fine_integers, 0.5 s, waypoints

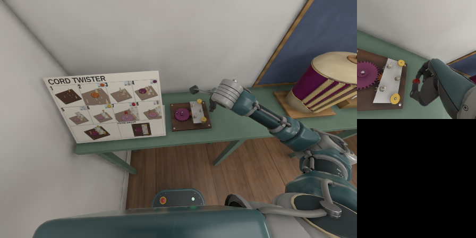R 492 -178 875, 0 1 -100, 96 -29 0, 6, tips 18 32 107, 18 60 108, 6 45 63, -10 43 56, -22 42 51. Base. Camera 122 -7 1360, 53 -2 -85, -4 -100 0
49170,-17815,87490,-25205,-18667,-89,565,1826,3189,10654,1799,6009,10842,647,4499,6311,-975,4292,5578,-2204,4180,5070,0,0,0

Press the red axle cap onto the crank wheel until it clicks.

49636,-6448,85206,-23688,-20505,-73,0,1861,3719,10396,1932,5283,10494,650,4421,6361,-984,4314,5570,-2158,4142,5108,1,4,-2
